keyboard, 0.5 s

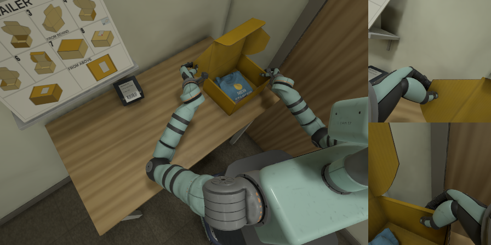R 440 788 660, -45 70 56, 78 0 63, 13, tips 13 27 105, 17 52 106, 4 52 106. L 65 642 571, 53 34 78, 83 0 -56, 0, tips 13 -32 104, 17 -44 105, 4 -44 106. Base. Camera 897, 3 91 42, 100 -3 0

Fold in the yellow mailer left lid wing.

R> x13 thumb 1 9 -3 index 0 -8 -2 middle 0 -4 -2
